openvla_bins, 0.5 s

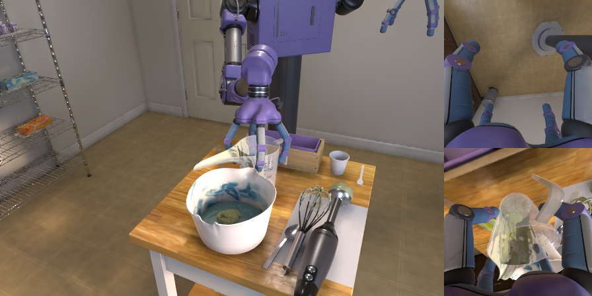R 99 30 982, -1 96 28, 5 28 -96, 113, tips 0 -65 178, 73 -3 179, -1 67 179, -59 -3 179. L 721 -468 1286, 4 86 51, -98 14 -16, 195, tips 0 110 179, 110 0 179, 0 -110 179, -110 0 179. Camera 626, -4 -86 -51

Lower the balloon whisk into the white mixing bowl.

128 128 128 128 128 128 198 128 114 129 139 130 128 129 143 128 107 130 128 128 128 128 128 128 128 255 128 128 128 128 128 128 128 128 128 128 128 128
